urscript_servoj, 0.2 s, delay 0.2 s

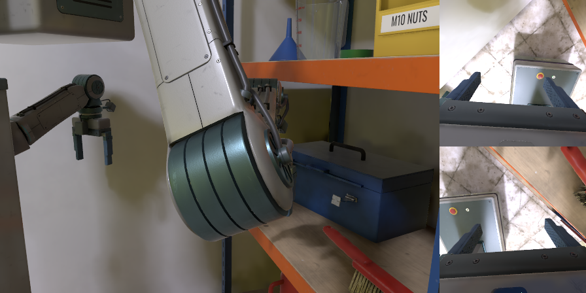R joints -27 30 132 27 -100 20, 264 -331 671, 0 0 -100, 0 -100 0, 110. L joints -10 0 124 0 -114 0, 359 239 671, 0 0 -100, 0 -100 0, 110. Torso joints 660. Camera -362 -594 935, 85 48 -22, 49 -87 0
servoj([-0.4800, 0.5209, 2.3086, 0.4650, -1.7474, 0.3473]) # right
rq_move(0) # right
servoj([-0.1688, -0.0006, 2.1577, -0.0010, -1.9892, -0.0005]) # left
rq_move(0) # left
set_torso([0.660])

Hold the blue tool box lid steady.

servoj([-0.4676, 0.4579, 2.3069, 0.3348, -1.7580, 0.2461]) # right
servoj([-0.1406, -0.0013, 2.1205, 0.0741, -1.9817, 0.0669]) # left
